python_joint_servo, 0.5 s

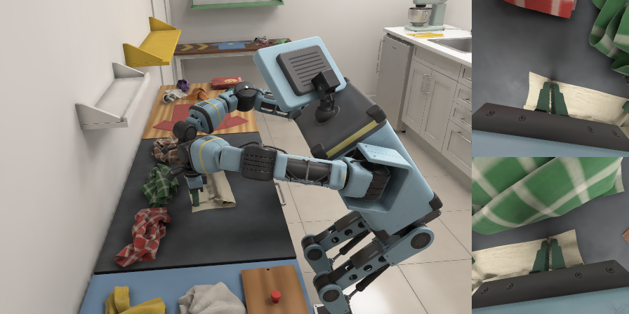R joints 143 17 -119 66 115 -76 31, 646 -147 813, 0 0 -100, 19 -98 1, 7. L joints 141 4 -115 63 -64 76 -117, 617 27 813, 0 0 -100, 19 -98 0, 6. Torso joints 265. Base. Camera 517 1195 1600, -4 -88 -46, -100 7 -4
right.servo_j([2.488, 0.302, -2.072, 1.153, 2.000, -1.331, 0.535])
right.gripper.move(0.007)
left.servo_j([2.469, 0.075, -2.016, 1.105, -1.125, 1.334, -2.035])
left.gripper.move(0.006)
torso.move(0.265)
base.move(0.000, 0.000, 0.000)

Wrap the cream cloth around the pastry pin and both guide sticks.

right.servo_j([2.477, 0.292, -2.073, 1.144, 1.997, -1.329, 0.535])
left.servo_j([2.460, 0.068, -2.018, 1.097, -1.129, 1.328, -2.036])
left.gripper.move(0.001)
